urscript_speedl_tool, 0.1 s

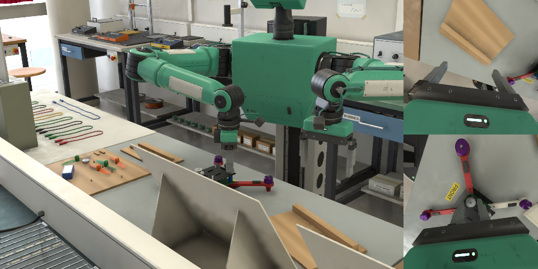R 62 596 1403, 0 100 0, -7 0 -100, 30. L 294 509 1171, 0 100 0, -79 0 61, 110. Base. Camera 680, -1 33 94, 100 4 0

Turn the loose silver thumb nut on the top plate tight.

speedl(in_tool([-0.001, 0.003, -0.023, 0.00, 0.00, -2.19]), a=5) # right
rq_move(184) # right
speedl(in_tool([0.000, 0.000, 0.000, 0.00, 0.00, 0.00]), a=5) # left
rq_move(0) # left
set_base([0.000, 0.000, 0.00])
